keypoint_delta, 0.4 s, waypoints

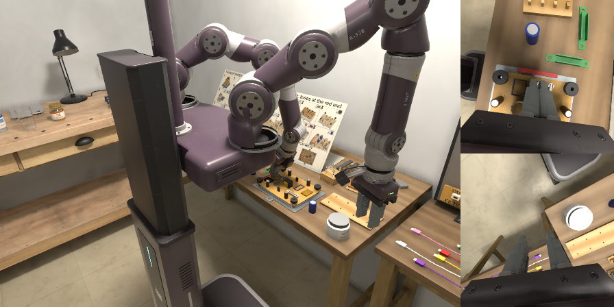R 324 522 603, 0 100 1, -33 -1 95, 33. L 141 632 1021, -26 90 34, 80 0 60, 5. Base. Camera 678, -2 47 88, 100 5 0

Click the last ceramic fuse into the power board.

R500500500 L502505498496499497504499503 B500500500
